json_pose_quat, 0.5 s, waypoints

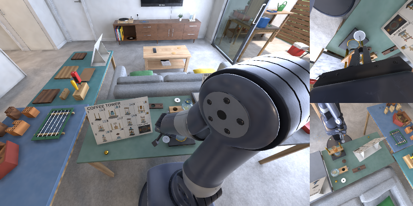R 322 52 232, 28 -15 -95, 46 89 0, 13. Base. Camera 19 148 845, 66 -5 -75, -8 -100 0
{"arm": {"position": [0.322, 0.052, 0.232], "rotation": [0.154, 0.234, 0.959, -0.038], "gripper": 0.013}, "base": [0.000, 0.000, 0.000]}

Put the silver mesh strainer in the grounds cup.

{"arm": {"position": [0.349, -0.035, 0.316], "rotation": [0.158, 0.160, 0.974, -0.029], "gripper": 0.000}}
